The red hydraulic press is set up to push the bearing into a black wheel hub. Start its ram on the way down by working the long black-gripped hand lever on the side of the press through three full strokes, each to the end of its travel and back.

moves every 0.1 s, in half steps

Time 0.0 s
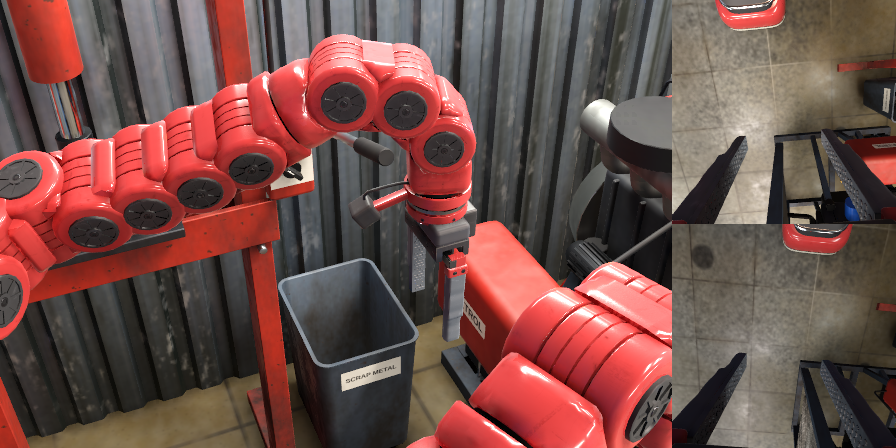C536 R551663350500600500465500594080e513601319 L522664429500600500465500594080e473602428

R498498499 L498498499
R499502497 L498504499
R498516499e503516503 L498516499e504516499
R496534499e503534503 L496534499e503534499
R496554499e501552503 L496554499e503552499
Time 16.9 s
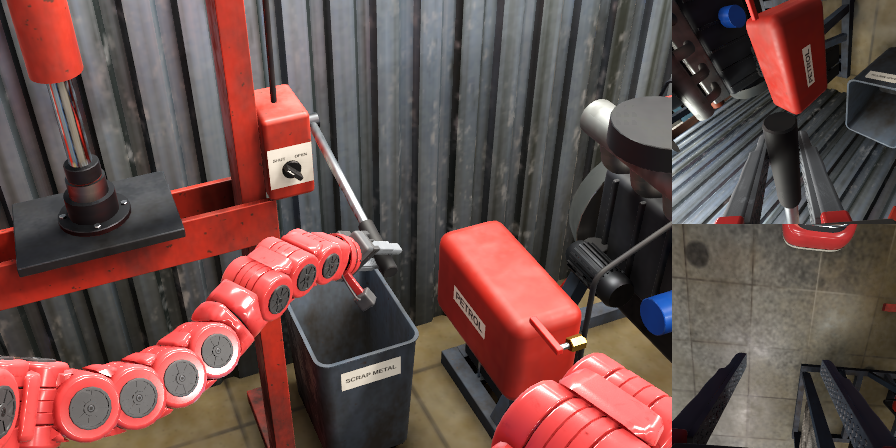C536 R551683349500600500465500594080e514620319 L514722527551554567432573493027e449690442

L486580527524500510500
L488564523518500508500
L490548518513500506500
L491534514509500505500
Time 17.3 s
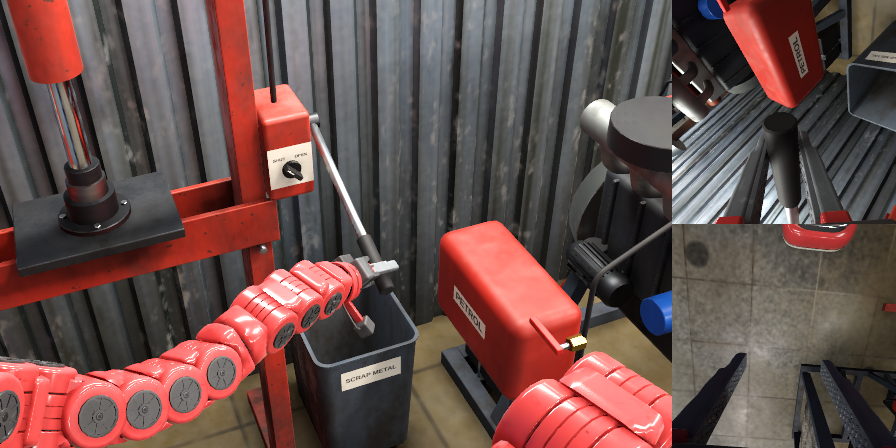C536 R551683350500600500465500594080e514620319 L513733530548548573428570501027e448698442

hold
L495506502499500502500
L499490496494502500500
L503458484483502494500
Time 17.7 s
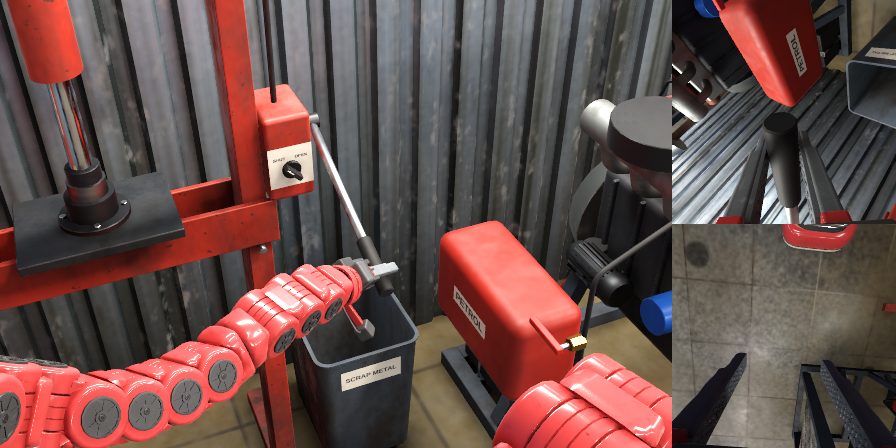C536 R551683350500600500465500594080e514620319 L513733530548548574428569501027e448698442

L507426475474502491500
L509394469465500486500e506414515
L510376472461500484500
L508364477458500481500
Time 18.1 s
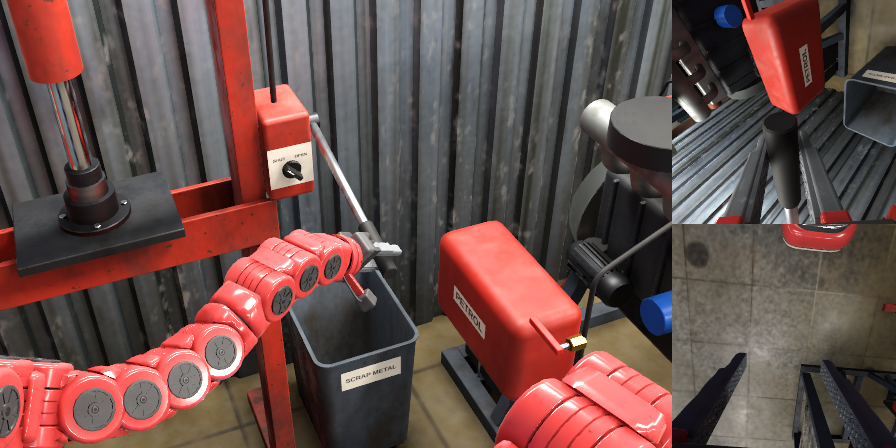C536 R551683350500600500465500594080e513620319 L514719526550557564432572489027e449687442

L506358483458500481500
R498498499 L503354492458500481500
L498354499459500479500
L495360509460500480500
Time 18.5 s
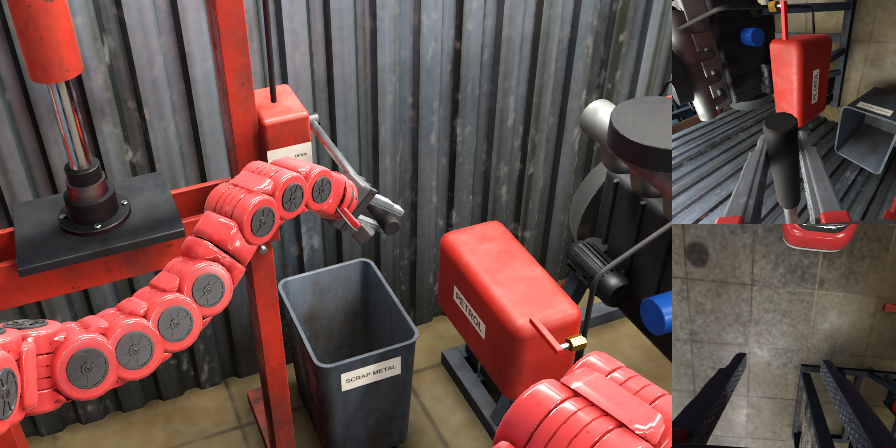C536 R551683350500600500465500594080e513620319 L515696523556567549438573471027e447667454

L493370514462500481500
R498498499 L492388516470500483500
L492410516475500487500
L493436514484498490500
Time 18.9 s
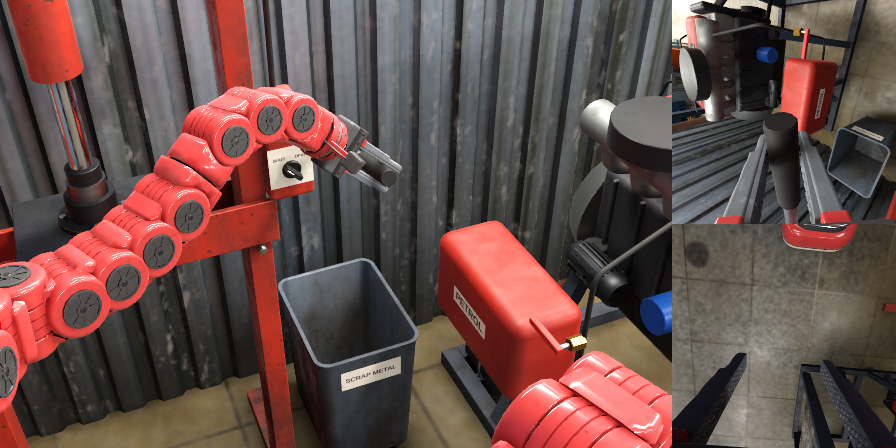C536 R551683350500600500465500594080e513620319 L515678525561571535443570457027e440647468

L492456510490498492500
hold
L497488503
hold
